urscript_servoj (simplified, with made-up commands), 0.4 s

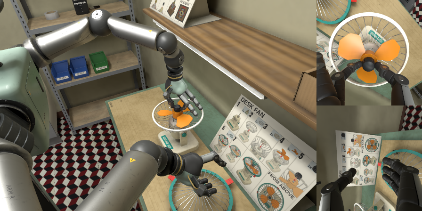R joints 112 78 -124 130 -41 -45 -64, 569 -367 257, 76 -10 -64, -65 -17 -75, 64, tips 0 -41 145, 23 40 147, 0 40 147, -23 40 146. L joints 107 -1 -116 62 -74 27 97, 621 4 249, 0 0 -100, -56 83 0, 28, tips 0 22 145, 23 -103 129, 0 -24 147, -23 -102 129. Torso joints 802. Base. Camera 310 -695 850, 24 75 -61, 92 -37 -10
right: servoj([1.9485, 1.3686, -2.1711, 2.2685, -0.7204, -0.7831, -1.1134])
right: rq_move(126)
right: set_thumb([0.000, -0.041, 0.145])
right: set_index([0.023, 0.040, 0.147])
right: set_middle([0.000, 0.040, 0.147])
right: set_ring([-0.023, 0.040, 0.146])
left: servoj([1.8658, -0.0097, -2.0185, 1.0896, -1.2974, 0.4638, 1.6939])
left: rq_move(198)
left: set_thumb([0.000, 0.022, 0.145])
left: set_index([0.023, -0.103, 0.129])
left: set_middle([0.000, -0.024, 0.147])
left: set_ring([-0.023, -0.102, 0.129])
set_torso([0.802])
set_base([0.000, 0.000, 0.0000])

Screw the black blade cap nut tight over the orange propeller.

right: servoj([1.9487, 1.3700, -2.1712, 2.2697, -0.7202, -0.7835, -1.1141])
right: rq_move(125)
right: set_thumb([0.000, -0.042, 0.145])
right: set_middle([0.000, 0.041, 0.147])
left: servoj([1.8918, -0.0202, -2.0696, 1.1073, -1.2508, 0.5071, 1.5591])
left: rq_move(237)
left: set_thumb([0.000, -0.010, 0.128])
left: set_index([0.023, -0.091, 0.138])
left: set_middle([0.000, 0.024, 0.117])
left: set_ring([-0.023, -0.093, 0.137])
set_base([0.000, 0.000, -0.0002])
